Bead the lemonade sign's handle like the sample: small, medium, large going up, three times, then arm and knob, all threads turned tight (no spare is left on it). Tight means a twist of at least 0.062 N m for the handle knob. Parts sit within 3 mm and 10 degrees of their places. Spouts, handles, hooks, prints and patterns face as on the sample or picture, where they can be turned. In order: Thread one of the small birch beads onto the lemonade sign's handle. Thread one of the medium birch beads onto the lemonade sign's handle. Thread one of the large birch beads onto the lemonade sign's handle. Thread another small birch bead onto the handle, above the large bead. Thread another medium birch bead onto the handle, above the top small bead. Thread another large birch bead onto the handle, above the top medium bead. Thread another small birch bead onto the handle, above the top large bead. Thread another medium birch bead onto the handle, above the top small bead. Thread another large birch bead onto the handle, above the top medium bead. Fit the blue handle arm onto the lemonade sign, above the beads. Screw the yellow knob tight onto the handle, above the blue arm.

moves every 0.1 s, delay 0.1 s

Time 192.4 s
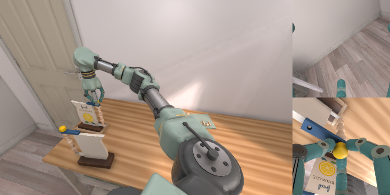C533 R429590377501600501598500478020t500481646i515509646m484510646e494552360 L358535175417525550551496586142t500582647i571459647m429459647e413582114 E444533

R502499500500567500500
R501499500500567500500
R501499500500567500500
R501499500501567501500
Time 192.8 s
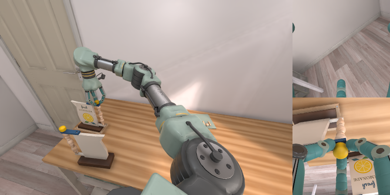C533 R429590377501600500547500412020t500481646i515509646m485510646e496546360 L358535175417525550551496586142t500582647i571459647m429459647e413582114 E444533

R502498500501566501500
R502498500500566500500
R502499500500566500500
R501499500500567500500
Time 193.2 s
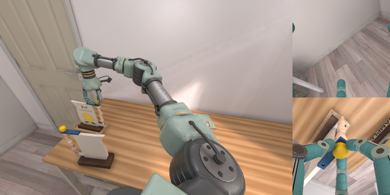C533 R429590377500600500482500402020t500481646i515509646m485510646e497542360 L358535175417525550551496586142t500582647i571459647m429459647e413582114 E444533

R501499500501567500500
R502499500500567501500
R502499500500566501500
R502499500500566501500
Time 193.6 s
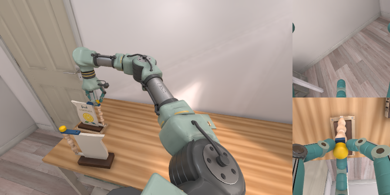C533 R429590377500600500419500441020t500481646i515509646m485510646e497537359 L358535175417525550551496586142t500582647i571459647m429459647e413582114 E444533

R502499500500566500500
R502499500500567500500
R502498500500567500500
R502499500501567500500
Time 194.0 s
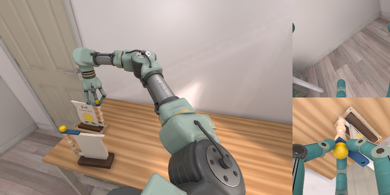C533 R429590377500600500403500523020t500481646i515509646m485510646e497531357 L358535175417525550551496586142t500582647i571459647m429459647e413582114 E444533

R502498500500555500500t500503499i496499498m502497499
R502499500500535500500
hold
hold
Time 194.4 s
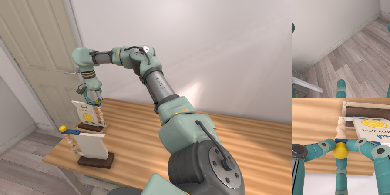C533 R429590377500600500425500566020t500481646i514509646m484510646e497528356 L358535175417525550551496586142t500582647i571459647m429459647e413582114 E444533

hold
hold
R502498500500518500500e498505500
R502498500501537500500e499507501
R502499500501552500500
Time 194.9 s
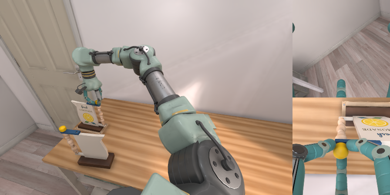C533 R429590377501600500432500573020t500481646i514509646m484510646e497529356 L358535175417525550551496586142t500582647i571459647m429459647e413582114 E444533

R502499500501557501500e498504501
R502499500500558501500
R502499500500559501500e498503500
R502498500500559500500e497502499
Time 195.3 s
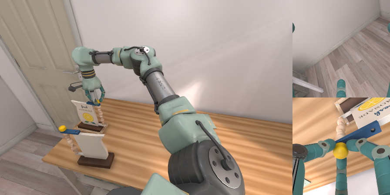C533 R429590377500600501481499598020t500481646i514509646m484510646e497529356 L358535175417525550551496586142t500582647i571459647m429459647e413582114 E444533

R502498500500559500500e497503500
R502499500500558500500
R502499500500555500500
R502498499501540500500
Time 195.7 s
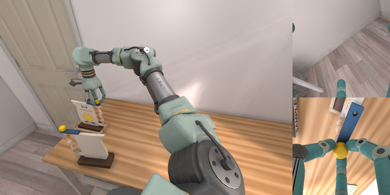C533 R429590377501600500546500589020t500481646i514509646m484509646e497529356 L358535175417525550551496586142t500582647i571459647m429459647e413582114 E444533

hold
Rm504498499
R501499500500502501500
hold
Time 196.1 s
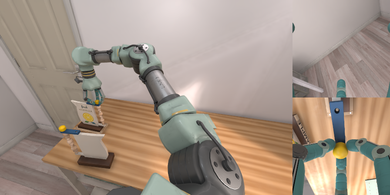C533 R429590377501600501574499567020t500481646i514509646m484509646e497527355 L358535175417525550551496586142t500582647i571459647m429459647e413582114 E444533

hold
hold
R502498500500498500500t500502499i498499499m502499499
R502498500500493500500t500499500i499500500m499500500
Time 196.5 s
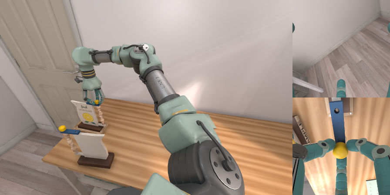C533 R429590377500600500574500567020t500481646i514509646m485510647e497527356 L358535175417525550551496586142t500582647i571459647m429459647e413582114 E444533

R502498500500475500500t500498500i501501500m499501500
R502498500500455500500t500498500i502501500m498501500
R502499500500440500500
R502499500500434500500
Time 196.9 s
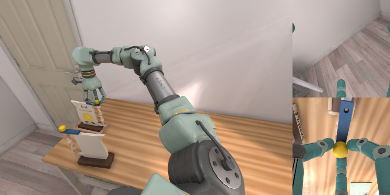C533 R429589377500600500541500591025t500479646i516510646m483510647e497530357 L358535175417525550551496586142t500582647i571459647m429459647e413582114 E444533

R502499500500433500500t500501500
R501499499500432499500
R501499500500432499500
R501499500499432499500
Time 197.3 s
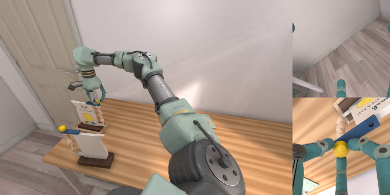C533 R429589377500600501466499594025t500479646i517511646m482511647e498535359 L358535175417525550551496586142t500582647i571459647m429459647e413582114 E444533

R502499500499432500500
R502499500499432500500
R502499500500432500500
R502499499500432500500
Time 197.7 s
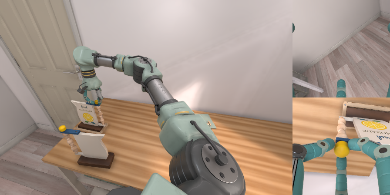C533 R429589377500600500414500551025t500480646i517511646m482511647e497539360 L358535175417525550551496586142t500582647i571459647m429459647e413582114 E444533

R501499500500433500500
R501499500500433500500i499499499
R501499500500432500500
R502499500500432500500
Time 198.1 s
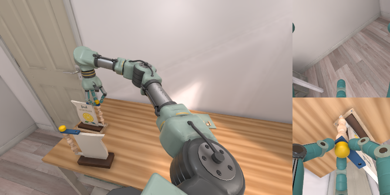C533 R429589377500600500405500467025t500480646i517511646m482511647e496546360 L358535175417525550551496586142t500582647i571459647m429459647e413582114 E444533

R502499500500432500500
R502499500500432500500
R501499500500432499500
R501499500500432499500
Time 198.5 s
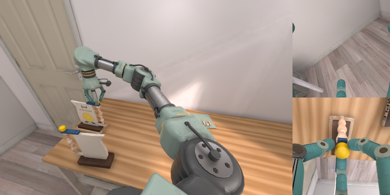C533 R430589377500600500447500415025t500480646i517511646m482511647e496549361 L358535175417525550551496586142t500582647i571459647m429459647e413582114 E444533

R501499499500432500500e493509499
R502499499500432500500
R502498500500432500500e498503499
R502499500500432500500t500499500i501501501m499501500e499500499
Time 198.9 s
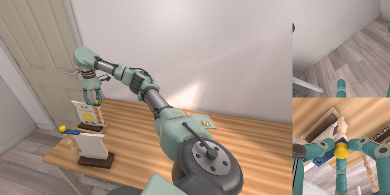C533 R430590377500600500532500405025t500480646i517510646m482511647e494554360 L358535175417525550551496586142t500582647i571459647m429459647e413582114 E444533

R501499500500432500500e499498499
R501498500500432500500e498500499
R501498500499432500500i501500500e495500499
R501499500500432500500e497502499
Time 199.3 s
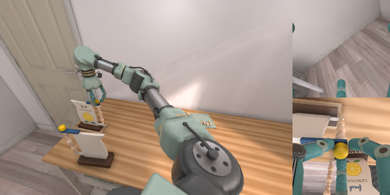C533 R429589377500600500589500455027t500479646i518511647m481512647e494553360 L358534175417525550551496586142t500582647i571459647m429459647e413581114 E444533

R502500500500432500500i501500500
R502499499500436500500i501500500m500499500
R502499499500454500500
R501498500500475500500
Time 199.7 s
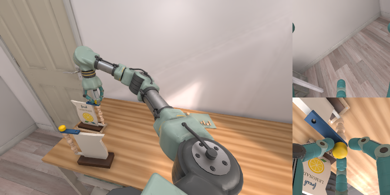C533 R430589377500600500598500519027t500479646i518511646m481511647e494554360 L358535175417525550551496586142t500582647i571459647m429459647e413581114 E444533

R501499500
hold
hold
R501499500500500500500
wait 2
Rt500504500i496497500m505498500
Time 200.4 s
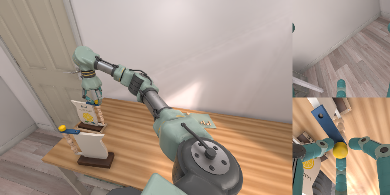C533 R429589377500600500595500532027t500479646i519511646m481511647e493555360 L358534175417525550551496586142t500582647i571459647m429459647e413581114 E444533

hold
Rt500504500m505497500
Rt500499500i496498500m501499500
Ri495498500
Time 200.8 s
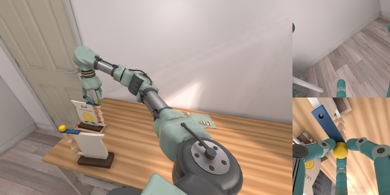C533 R429589377500600500595500532021t500480647i515509647m484510648e493555360 L358535175417525550551496586142t500582647i571459647m429459647e413581114 E444533

Rt500504498i496498498m505497497
R502499500500511500500m506496497
R502499499500531500500i497498497
R502498499500551500500t500504499i496498498
R502498499500562500500
